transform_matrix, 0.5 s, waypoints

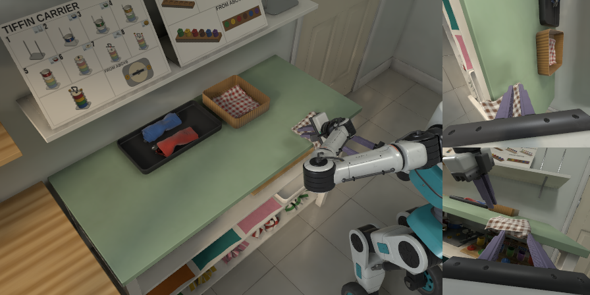R 404 171 774, 85 53 1, 52 -84 11, 61. L 459 351 840, 71 10 -69, 66 23 71, 15. Base. Camera -444 1046 1942, 63 -24 -74, -35 -94 0
right matrix: -0.065 0.524 0.849 0.404 0.092 -0.844 0.528 0.171 0.994 0.112 0.007 0.774; gripper: 0.061
left matrix: -0.236 0.660 0.713 0.459 0.967 0.235 0.102 0.351 -0.100 0.713 -0.694 0.840; gripper: 0.015
base: 0.000 0.000 0.000

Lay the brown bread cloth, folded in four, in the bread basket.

right matrix: 0.167 0.486 0.858 0.414 -0.278 -0.811 0.514 0.151 0.946 -0.324 0.000 0.773
left matrix: -0.205 0.475 0.856 0.449 0.975 0.176 0.136 0.351 -0.086 0.862 -0.500 0.837
